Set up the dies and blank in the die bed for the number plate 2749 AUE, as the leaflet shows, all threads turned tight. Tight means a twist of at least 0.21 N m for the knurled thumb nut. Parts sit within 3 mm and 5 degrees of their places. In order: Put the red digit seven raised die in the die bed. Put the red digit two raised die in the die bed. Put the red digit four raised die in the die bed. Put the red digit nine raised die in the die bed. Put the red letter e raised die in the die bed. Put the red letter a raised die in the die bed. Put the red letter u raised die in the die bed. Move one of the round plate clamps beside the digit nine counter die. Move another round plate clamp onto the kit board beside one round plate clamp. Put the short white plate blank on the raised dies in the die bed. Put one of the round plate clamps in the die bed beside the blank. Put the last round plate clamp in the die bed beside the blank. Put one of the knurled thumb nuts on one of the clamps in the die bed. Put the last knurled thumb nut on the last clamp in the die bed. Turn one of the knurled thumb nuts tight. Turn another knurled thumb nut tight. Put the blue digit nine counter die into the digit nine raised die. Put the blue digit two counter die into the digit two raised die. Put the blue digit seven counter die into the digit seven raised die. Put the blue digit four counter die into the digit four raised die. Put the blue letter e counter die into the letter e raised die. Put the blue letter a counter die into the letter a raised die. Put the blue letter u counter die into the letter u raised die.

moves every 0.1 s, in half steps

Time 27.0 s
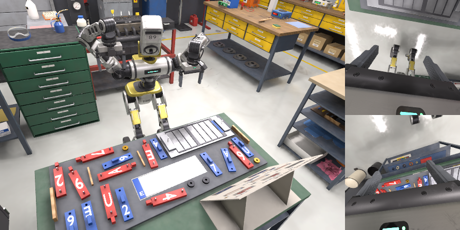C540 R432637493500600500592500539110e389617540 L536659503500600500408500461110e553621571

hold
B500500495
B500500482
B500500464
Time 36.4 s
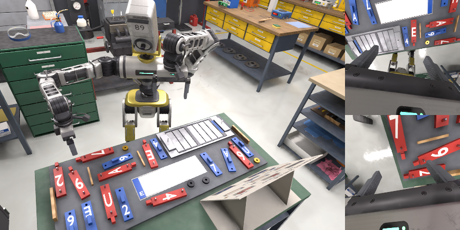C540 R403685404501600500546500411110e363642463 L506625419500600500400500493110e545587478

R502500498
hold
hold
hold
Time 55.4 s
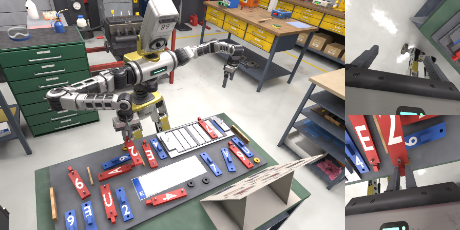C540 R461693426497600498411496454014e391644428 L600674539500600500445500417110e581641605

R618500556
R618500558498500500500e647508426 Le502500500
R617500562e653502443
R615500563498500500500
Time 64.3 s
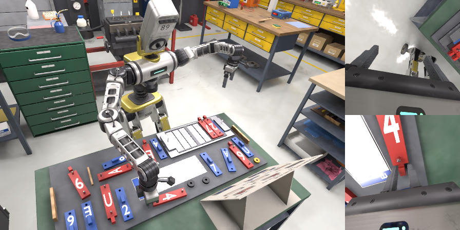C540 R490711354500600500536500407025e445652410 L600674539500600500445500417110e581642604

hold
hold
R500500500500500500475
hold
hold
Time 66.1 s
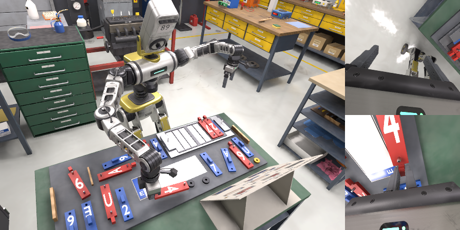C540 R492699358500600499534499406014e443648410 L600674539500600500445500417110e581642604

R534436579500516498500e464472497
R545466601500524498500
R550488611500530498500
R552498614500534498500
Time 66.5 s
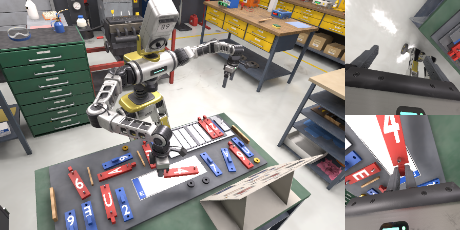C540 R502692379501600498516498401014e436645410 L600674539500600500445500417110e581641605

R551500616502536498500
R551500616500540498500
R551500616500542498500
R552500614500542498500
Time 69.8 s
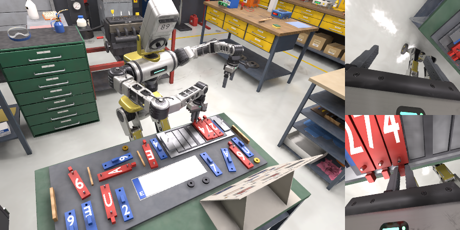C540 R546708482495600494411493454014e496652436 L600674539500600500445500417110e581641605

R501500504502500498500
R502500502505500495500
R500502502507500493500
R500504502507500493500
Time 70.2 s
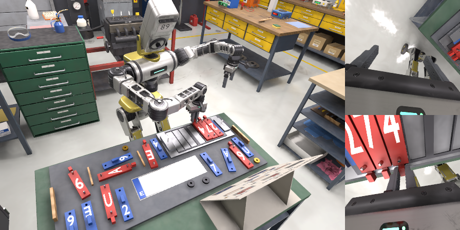C540 R546708482499600497411498454014e494653434 L600674539500600500445500417110e581641605

R500504500505500495500
R500502498
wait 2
R500500500
hold
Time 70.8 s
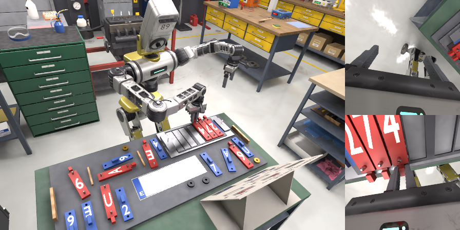C540 R546708481500600499411500454014e493654433 L600674539500600500445500417110e581641605

R500502500500500500510
R500502500500500500508
hold
hold
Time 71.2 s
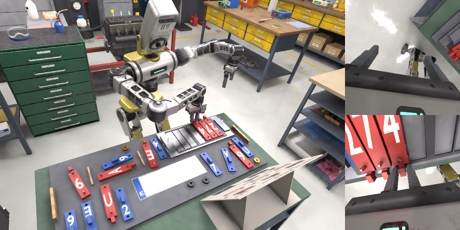C540 R546709481500600499411500454022e493654433 L600674539500600500445500417110e581641605

R498486500
R496462497
R481440487
R459428474500498500500
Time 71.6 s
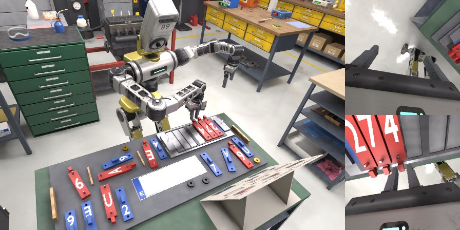C540 R544701481501600499411500454022e492650431 L600674539500600500445500417110e581641605

R433440459500498500503
R409466444500498500500
R396488434502496502500
R392498431502496502500
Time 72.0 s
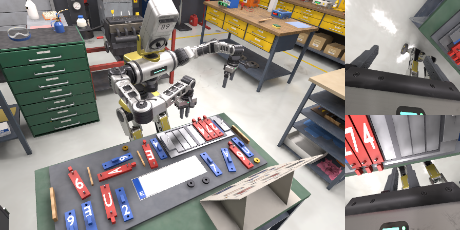C540 R527693469501600499412501452022e476646419 L600674539500600500445500417110e581641605

R390502433500496502500
R390502433500496502500
R390502433500494502500
R390502433500494502500
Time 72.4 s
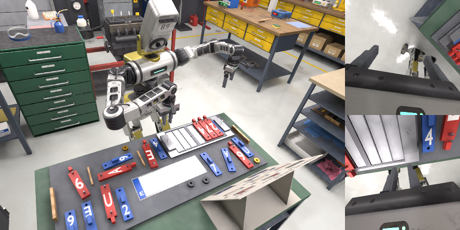C540 R503693455501600499414501449025e447647410 L600674539500600500445500417110e581641605

R392502433500494502500
R392502433
R390502433500496502500
R390500433500494502500
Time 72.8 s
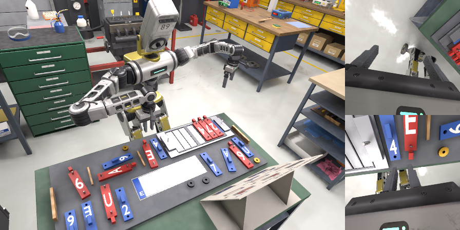C540 R480693440501600499416500446025e412647415 L600674539500600500445500417110e581641605

R392500433500494502500
R392500433500494500500
R392500433500494500500
R392500433500494502500e417486592
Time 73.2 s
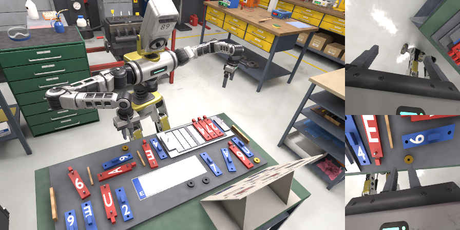C540 R456693425501600500418501443025e384642434 L600674539500600500445500417110e581641605

R394500434500494502500e436492586
R394502434e452496576
R392502433500496502500
R392500431500494502500
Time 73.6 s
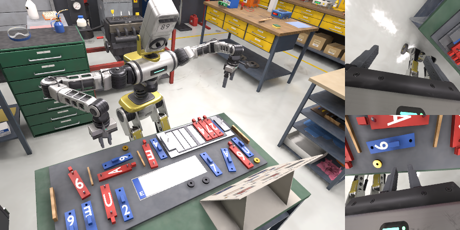C540 R433693411501600500420501440025e373641451 L600674539500600500445500417110e581641605

R392502433500494502500
R394504434
R399510436498496500500e497502510
R413522442
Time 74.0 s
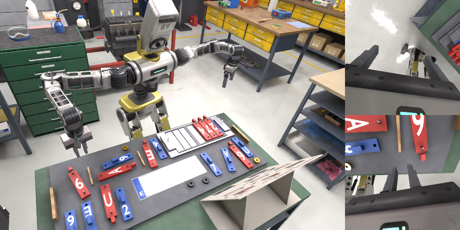C540 R410694397501600500422501438025e370640457 L600674539500600500445500417110e581641605

R433530455500498502500
R456532470500498502500
R478524483
R493512493
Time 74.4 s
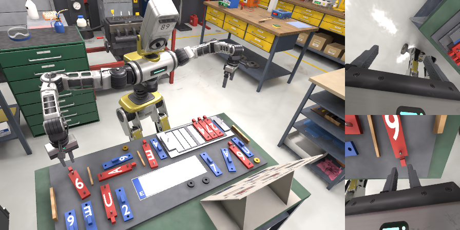C540 R399700390501600500423501437025e371640456 L600674539500600500445500417110e581641605

hold
hold
hold
R500500500
R500502500
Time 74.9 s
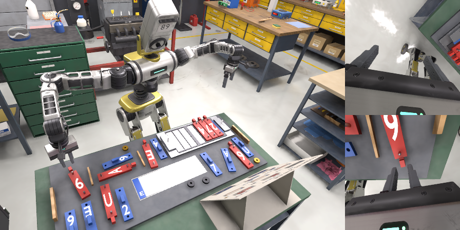C540 R399700390501600500423500437025e371640456 L600674539500600500445500417110e581641605

R500512500500498500500
R500526500
R500536500
R500538500500498502500
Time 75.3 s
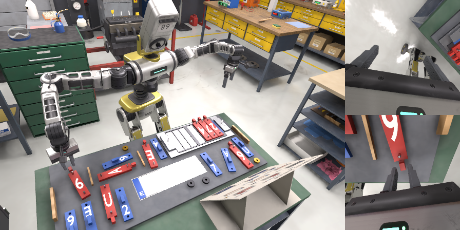C540 R399706390500600500423500436025e371640455 L600674539500600500445500417110e581641605

R500536500
R502530500500498500500
R500518500e500508498
hold
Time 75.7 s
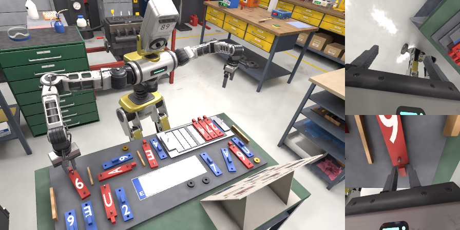C540 R399712390500600500424500435025e372640454 L600674539500600500445500417110e581641605

hold
R500498500500500500475
hold
hold
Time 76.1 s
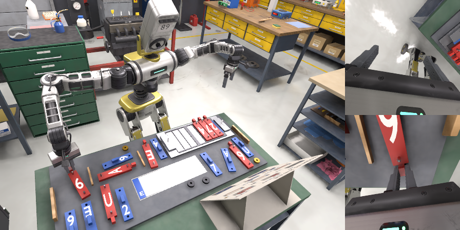C540 R399711390500600500424500435014e371641454 L600674539500600500445500417110e581641605

hold
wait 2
R504474503
R509444507
R530422518
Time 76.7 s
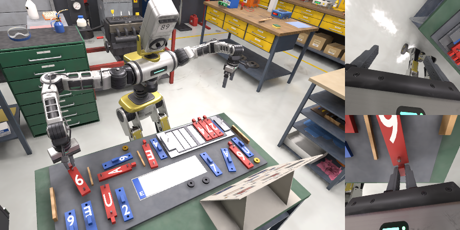C540 R401704391500600500424500435014e371640456 L600674539500600500445500417110e581641605

R552418533500502500500
R578440549e497502506
R601470562498504500500e503506494
R612490569498504500500e509506481
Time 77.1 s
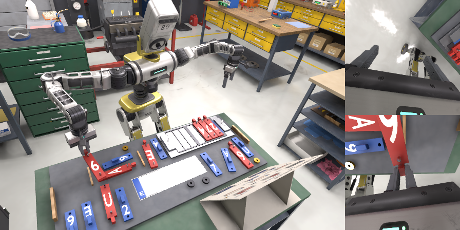C540 R419693402499600499423498437014e371640456 L600674539500600500445500417110e581641605

R612498571500504500500e512504469
R612500571500504500500e523508451
R614502571500506500500
R614502569498506500500
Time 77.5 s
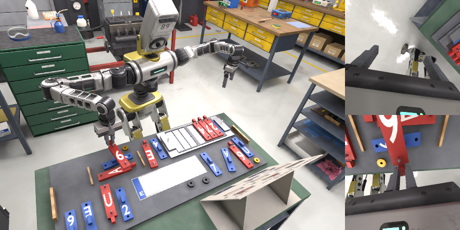C540 R443693418498600498420497440014e376641446 L600674539500600500445500417110e581641605

R614502571498506500500
R614500571500506498500
R614500571500506498500
R612500569500506500500
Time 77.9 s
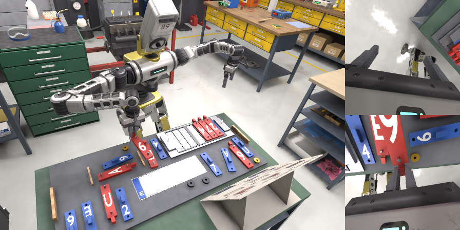C540 R467693433497600497418496443014e394644425 L600674539500600500445500417110e581641605

R612500569498506500500
R612500569498506500500e664512433
R612500571498506500500e673502456
R612500571498506500500
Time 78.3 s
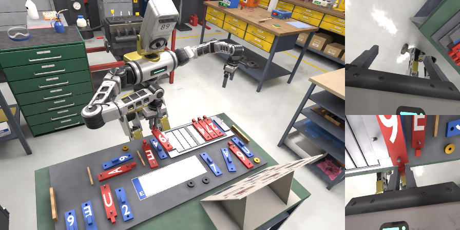C540 R491693448496600496415494447014e430647410 L600674539500600500445500417110e581641605

R612500571500506500500
R612500571500506500500e655480518
R614500571498506500500e643470531
R614500569498506498500e633478548
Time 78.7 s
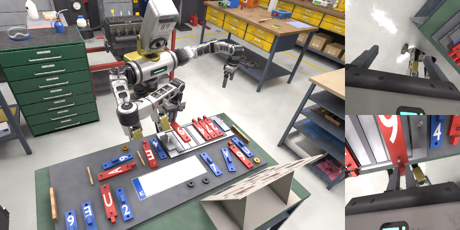C540 R515693464494600495413493451014e464644414 L600674539500600500445500417110e581641605

R610502569498504498500
R601508562498504498500
R588518554
R556532534500502498500
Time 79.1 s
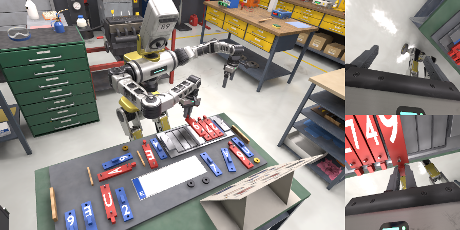C540 R535696477494600494412492453014e487644427 L600674539500600500445500417110e581641605

R525538511
R506526499
hold
hold
hold
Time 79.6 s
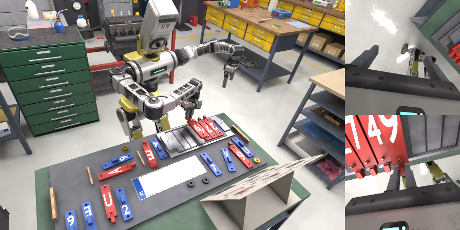C540 R537701477495600495412493453014e489647429 L600674539500600500445500417110e581641605

hold
hold
hold
R500498498
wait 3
R500508498500502500500
R503516496
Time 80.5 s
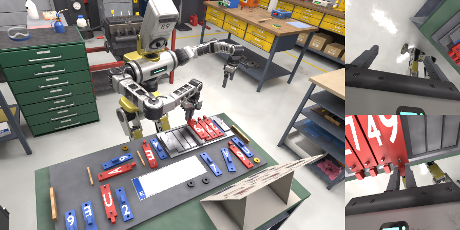C540 R537702477495600495411493454014e489647428 L600674539500600500445500417110e581641605

R503522496
R500524498
R500524500498500500500
R500518502
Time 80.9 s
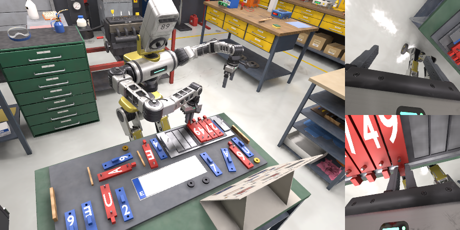C540 R537707477494600495411493454014e489650428 L600674539500600500445500417110e581641605

R500508502
R500504502
R501502504
R501500506500500500500
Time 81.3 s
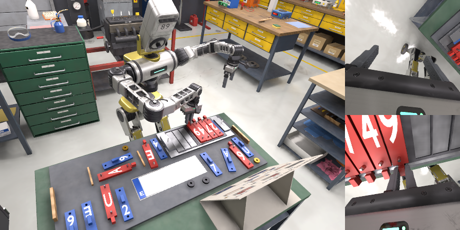C540 R537708477494600494411492454014e489650429 L600674539500600500445500417110e581641605

R501500504502500498500
R502500502505500495500
R500502502507500493500
R500504500507500491500
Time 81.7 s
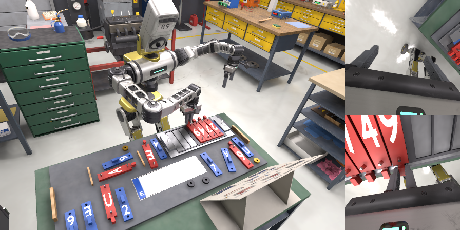C540 R537708477498600498411497454014e488651428 L600674539500600500445500417110e581641605

R500504500505500495500
R500502498
hold
hold
R500502498500500500510
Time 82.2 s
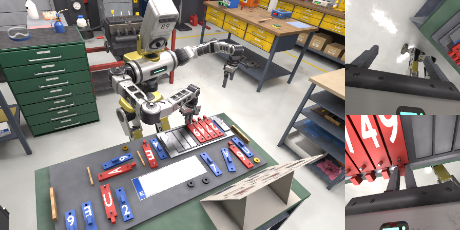C540 R537708477500600499411499454014e486652426 L600674539500600500445500417110e581641605

R500502498500500500508
R500498500
R498476500
R493452495
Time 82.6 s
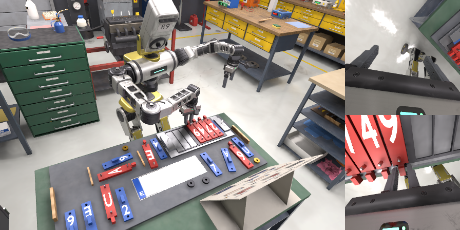C540 R537707477500600499411499454022e486651426 L600674539500600500445500417110e581641605

R476436483
R456432470500502500503
R430450452
R409474440500502502500
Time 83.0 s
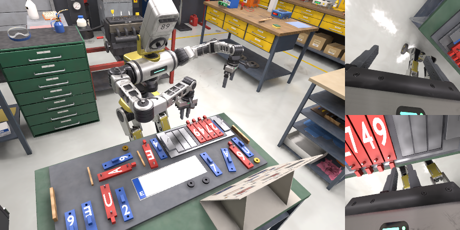C540 R528694470500600499411500455025e477644420 L600674539500600500445500417110e581641605

R400492434502504502500
R398498432500506502500
R398500432500506500500
R398502432500504500500
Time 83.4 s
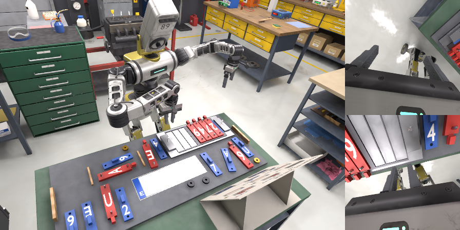C540 R506692456500600500409500458025e451645410 L600674539500600500445500417110e581641605

R398504432500504502500
R402508435500504502500
R413518442500504502500
R428526452
